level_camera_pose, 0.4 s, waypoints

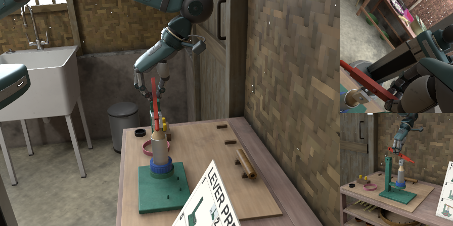R -60 293 751, -1 99 17, -100 1 -9, 5, tips 15 35 124, 23 55 125, 6 55 125. Base. Camera 584, -3 42 91, 100 7 0
R485573438499599517400501491005t500500500i500500500m500500500 B500500500

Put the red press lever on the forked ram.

R485574438499598519401501489000t500513495i499494498m500493497
